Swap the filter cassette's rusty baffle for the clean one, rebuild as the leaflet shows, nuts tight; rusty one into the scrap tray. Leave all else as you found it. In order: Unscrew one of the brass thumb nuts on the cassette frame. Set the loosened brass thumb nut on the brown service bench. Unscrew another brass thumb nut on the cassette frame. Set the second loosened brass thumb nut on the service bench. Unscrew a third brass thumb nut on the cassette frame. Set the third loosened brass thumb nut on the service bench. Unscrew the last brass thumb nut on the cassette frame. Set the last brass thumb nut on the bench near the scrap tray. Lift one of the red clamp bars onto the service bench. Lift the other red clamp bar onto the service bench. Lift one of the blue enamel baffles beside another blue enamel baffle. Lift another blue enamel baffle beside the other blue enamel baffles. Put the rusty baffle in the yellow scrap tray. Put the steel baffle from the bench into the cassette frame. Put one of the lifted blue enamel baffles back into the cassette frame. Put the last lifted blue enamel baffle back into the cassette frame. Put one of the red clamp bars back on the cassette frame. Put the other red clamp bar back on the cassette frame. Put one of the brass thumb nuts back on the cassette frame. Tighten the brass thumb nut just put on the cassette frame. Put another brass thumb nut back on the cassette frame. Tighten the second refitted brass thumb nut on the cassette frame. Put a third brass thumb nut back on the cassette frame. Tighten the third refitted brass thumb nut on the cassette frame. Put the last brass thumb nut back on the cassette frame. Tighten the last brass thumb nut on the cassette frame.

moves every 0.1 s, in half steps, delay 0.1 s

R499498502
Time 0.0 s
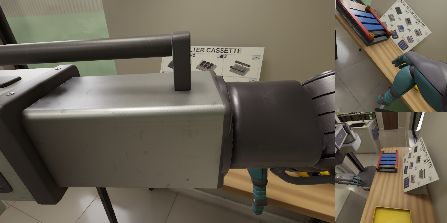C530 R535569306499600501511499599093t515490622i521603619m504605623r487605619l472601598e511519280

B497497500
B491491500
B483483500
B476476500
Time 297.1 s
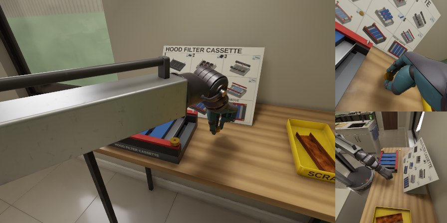C530 R536585371500600500559500581021t515528622i524564623m506563623r492529571l484530561e503535333

R480422456t501512497i499494499r500499496l500500498
R486450473t501512496m500495498r500500496
R495476489l500501499
Rr500500497l500501499
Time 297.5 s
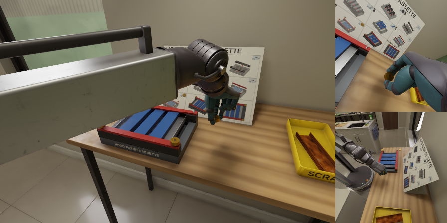C530 R533570362500600500559500581020t515529622i524564623m507563623r492528567l483530558e499520324

Rr500500497
hold
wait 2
B503498500
B510491500
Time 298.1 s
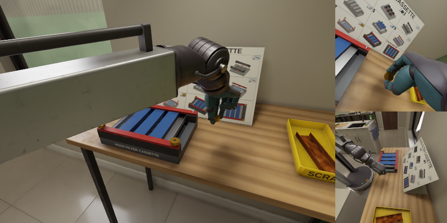C530 R533570362500600500559500581020t515529621i524564623m507563623r492528565l483531557e499520323

B520481500
B530471501
B537465501
R503504503t501510498m499496499r500501498 B541462501
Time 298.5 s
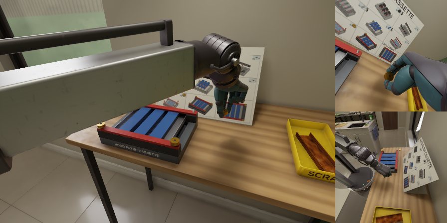C530 R543570372500600500559500581020t515529621i524564623m507563623r492528565l483531557e507520331

Rt501508498i500495499m500497499 B542461501
B539463501
Ri500496499m500497499 B534468501
Ri499496499 B526475500
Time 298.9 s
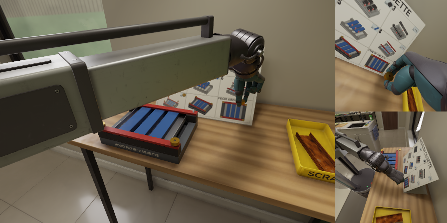C530 R562571388500600500559500581020t515528622i524564623m507563623r492529564l483531557e526520347

B517484500
hold
hold
hold
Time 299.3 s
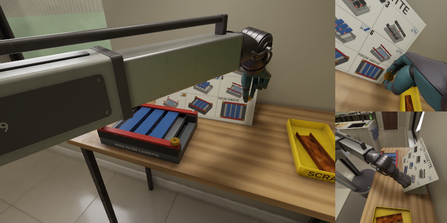C530 R568571394500600500559500581021t515528622i524564623m506563623r492529564l483531557e534519355

hold
hold
hold
hold
